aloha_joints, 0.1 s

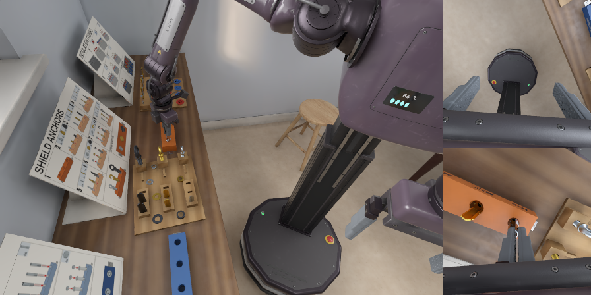R joints 40 110 -115 90 -17 16 102, 64 -644 83, 0 0 -100, 43 90 0, 3. L joints 153 -1 -131 115 -27 43 -153, 375 -19 385, 0 0 -100, 0 -100 0, 110. Torso joints 822. Base. Camera 593 -226 730, -63 -22 -75, -39 92 5
[2.667, -0.015, -2.293, 2.005, -0.470, 0.742, -2.679, 1.00, 0.698, 1.922, -2.007, 1.564, -0.292, 0.274, 1.777, 0.03, 0.822, 0.000, 0.000, 0.000]

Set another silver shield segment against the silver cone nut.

[2.668, -0.014, -2.293, 2.006, -0.470, 0.742, -2.679, 1.00, 0.702, 1.912, -2.023, 1.559, -0.273, 0.265, 1.784, 0.00, 0.822, 0.000, 0.000, 0.000]
